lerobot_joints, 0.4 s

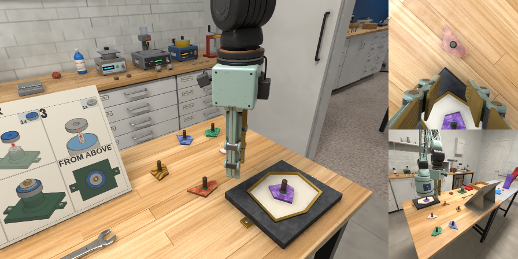R joints 9 35 113 -1 33 -42, 712 -110 106, -2 -1 -100, 57 -82 0, 49. Torso joints 144. Camera 390 223 446, 73 -49 -48, -57 -82 -3
{"j1.pos": 8.8, "j2.pos": 34.9, "j3.pos": 113.2, "j4.pos": -1.4, "j5.pos": 32.7, "j6.pos": -42.3, "grip.pos": 28, "t1.pos": 144.2}

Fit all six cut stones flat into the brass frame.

{"j1.pos": 4.6, "j2.pos": 38.6, "j3.pos": 107.7, "j4.pos": 0.1, "j5.pos": 33.8, "j6.pos": -67.6, "grip.pos": 28, "t1.pos": 144.3}
